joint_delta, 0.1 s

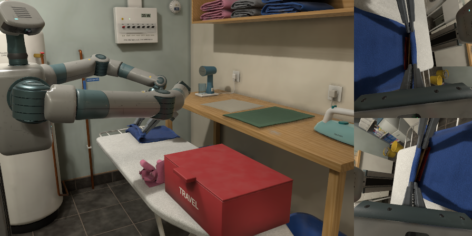R joints 82 2 -84 57 -58 102 -26, 557 91 929, -65 22 -73, 75 0 -67, 3. L joints 99 33 -118 71 -40 98 -55, 568 232 929, -64 -26 -72, -75 0 67, 5. Torso joints 663. Base. Camera 38 -1261 1369, 44 86 -25, 89 -46 -2

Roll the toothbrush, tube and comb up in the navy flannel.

R500489499468502514485497 L494491501478504513493502 B500500500
